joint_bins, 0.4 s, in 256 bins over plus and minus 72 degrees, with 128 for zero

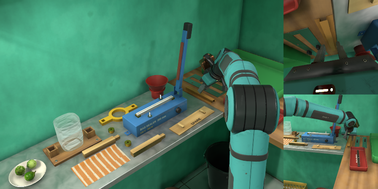R joints 69 12 96 29 52 -61, 430 -704 890, 49 -20 -85, 38 93 0, 36. Camera 29 486 1656, 45 -72 -53, -87 -49 -7

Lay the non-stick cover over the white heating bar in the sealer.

127 131 129 129 125 127 73
